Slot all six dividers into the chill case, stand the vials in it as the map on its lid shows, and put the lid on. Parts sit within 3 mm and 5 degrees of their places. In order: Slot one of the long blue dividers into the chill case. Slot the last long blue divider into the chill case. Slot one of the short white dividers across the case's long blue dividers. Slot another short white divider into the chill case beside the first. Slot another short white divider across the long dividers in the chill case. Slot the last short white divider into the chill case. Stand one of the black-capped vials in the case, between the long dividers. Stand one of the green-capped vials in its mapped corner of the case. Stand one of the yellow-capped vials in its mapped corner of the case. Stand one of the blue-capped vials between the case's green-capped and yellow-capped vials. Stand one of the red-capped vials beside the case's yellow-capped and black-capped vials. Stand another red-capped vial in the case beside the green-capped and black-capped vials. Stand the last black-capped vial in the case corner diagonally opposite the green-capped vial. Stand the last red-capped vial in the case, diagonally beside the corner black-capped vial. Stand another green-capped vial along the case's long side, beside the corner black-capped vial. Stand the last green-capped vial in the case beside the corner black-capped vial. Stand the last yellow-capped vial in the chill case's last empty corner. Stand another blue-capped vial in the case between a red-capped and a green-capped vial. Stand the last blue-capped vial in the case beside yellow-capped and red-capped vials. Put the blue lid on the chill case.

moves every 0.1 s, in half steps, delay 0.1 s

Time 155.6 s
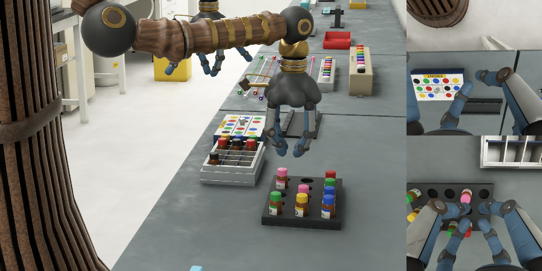C518 R550628619499600499583502555029t500476679i524500679m500524679r476500679e453551582 L503613759501600500447500585012t500516679i646500658m500484679r354500658e476490845

R583506458e574452510
R556520470499502496500
R528530482
R509520491
R499504496500500498500
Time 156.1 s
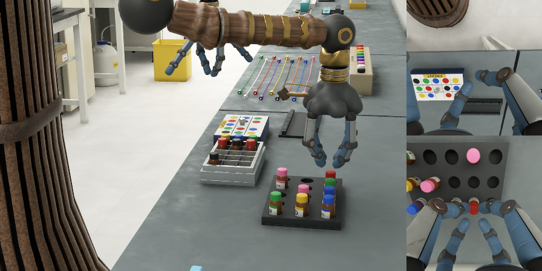C518 R569633611499600500584501555029t500476679i524500679m500524679r476500679e469542585 L503613759500600500447500585012t500516679i646500658m500484679r354500658e476490845

R497500496
hold
R498502498
R498512498500502500500
R496522499502504500500
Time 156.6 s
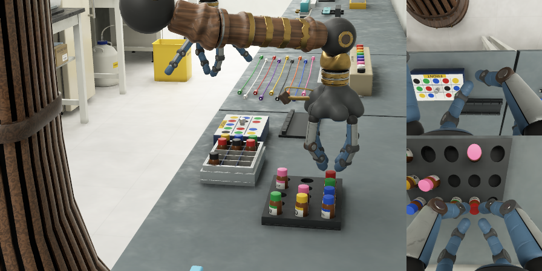C518 R569634610500600500584500555029t500476679i524500679m500524679r476500679e470542586 L502613759501600500447500585012t500516679i646500658m500484679r354500658e476490845

R496524499
R496522499500502498500
hold
R498502498
hold
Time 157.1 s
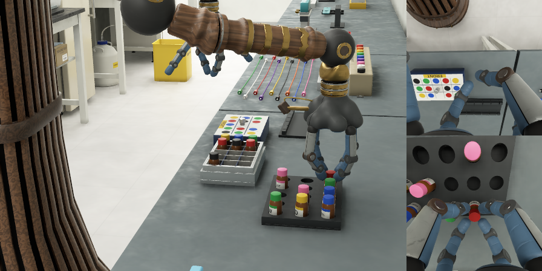C518 R569640610500600500585500553029t500476679i524500679m500524679r476500679e470543588 L503613759501600500447500585012t500516679i646500658m500484679r354500658e476490845

hold
R496498499500496500500t500503500i497500500m500497500r503500500
R496498499500494500500t500505500i494500500m500495500r505500500
Rt500505500m500495500r506500500
Rt500505500i494500500m500494500r506500500
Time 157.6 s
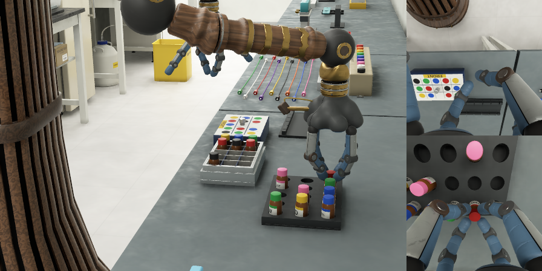C518 R569640610500600500584500555023t500479679i521500679m500521679r479500679e470543588 L503613759501600500447500585012t500516679i646500658m500484679r354500658e476490845

Rt500505500i499500500m500494500r503500500
Rt500502498i495500497m500495497r505500497
R498500498t500506496i488500493m500489493r512500493
R498496498t500511493i481500489m500483489r518500489
R498472498t500512493i481500489m500483489r518501489
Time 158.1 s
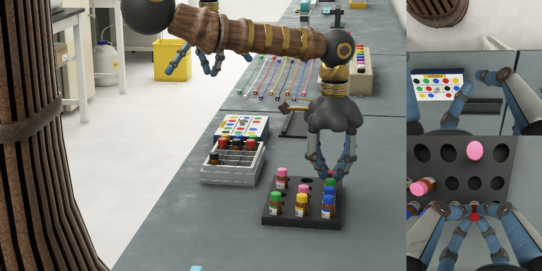C518 R569640610500600500584500555018t500481679i519500679m500519679r481499679e470543588 L503613759501600500447500585012t500516679i646500658m500484679r354500658e476490845

R492446501i482500490m500483491
R474434514m500484491r517501490e483500476
R453438527t500511494e471510478
R433462541e456526490
R418486554e448536501
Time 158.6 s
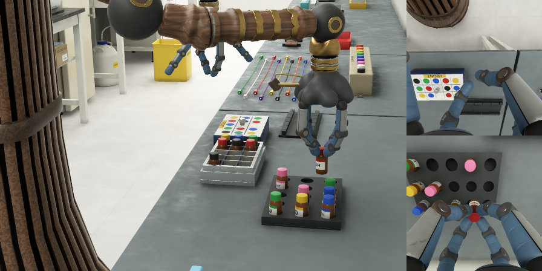C518 R563625614501600500584499555017t500482678i518500679m500518678r482500678e464544582 L503613759500600500447500585012t500516679i646500658m500484679r354500658e476490845

R413498558
R413500556
R411502557
R411502559e444536522
R413500556e448532521
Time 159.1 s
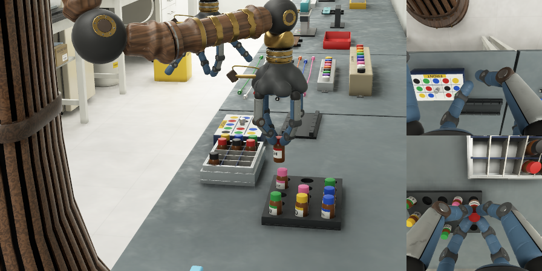C518 R539625631501600500584499555017t500482678i518500679m500518678r482500678e445556585 L503613759500600500447500585012t500516679i646500658m500484679r354500658e476490845

R415500554e449530523
R420502551500502502500e451526525
R426502546
R440508536
R459514526
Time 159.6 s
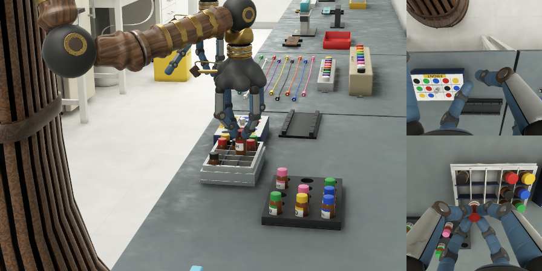C518 R518625645501600500584499554017t500482678i518500679m500518678r482500678e429565591 L502613759501600500447500585012t500516679i646500658m500484679r354500658e476490845

R479510511
R492504501
hold
R496498499500500502500
hold
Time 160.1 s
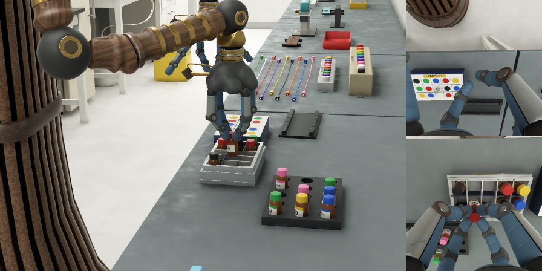C518 R515627647500600500584500554017t500482678i518500679m500518678r482500678e426566593 L503613759500600500447500585012t500516679i646500658m500484679r354500658e476490845

Rm499483490r517499491
R498502498
R498514498
R496528499
R496536499
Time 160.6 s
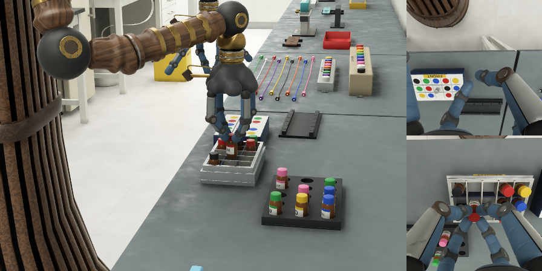C518 R514629647500600500584500554017t500482678i518500679m500518678r482499679e426566593 L503613759501600500447500585012t500516679i646500658m500484679r354500658e476490845

R498538498
R498530498
R498520498
R496510499
hold
